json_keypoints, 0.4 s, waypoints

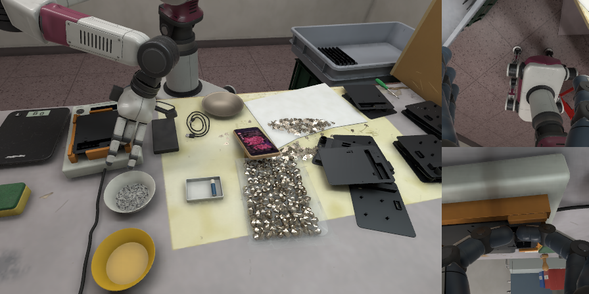R 340 -568 64, -35 -40 -85, 77 -64 -1, 3, tips 0 -12 129, 23 93 137, 0 9 131, -23 92 138. L 500 209 323, 0 0 -100, 0 -100 0, 126, tips 0 76 145, 23 -74 147, 0 -74 147, -23 -74 147. Camera 787 -799 489, -38 59 -72, 82 57 4
{"right": {"points": [382.0, -519.3, 165.2, 331.7, -560.3, 63.6, 349.1, -575.0, 63.4], "thumb": [0.0, -11.7, 129.5], "index": [23.0, 93.0, 136.9], "middle": [0.0, 8.8, 131.2], "ring": [-23.0, 91.6, 137.8]}, "left": {"points": [500.0, 209.4, 443.3, 500.0, 136.3, 323.3, 499.9, 282.4, 323.3], "thumb": [0.0, 75.7, 144.9], "index": [23.0, -74.1, 146.5], "middle": [0.0, -74.1, 146.5], "ring": [-23.0, -74.1, 146.5]}}

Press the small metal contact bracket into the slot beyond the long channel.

{"right": {"points": [383.0, -518.6, 165.2, 333.8, -560.6, 63.6, 349.1, -573.4, 63.4], "thumb": [0.0, -9.6, 127.1], "index": [23.0, 93.5, 136.5], "middle": [0.0, 3.9, 128.5], "ring": [-23.0, 91.5, 137.9]}, "left": {"points": [499.3, 209.9, 443.2, 499.4, 136.8, 323.2, 499.2, 282.9, 323.2]}}
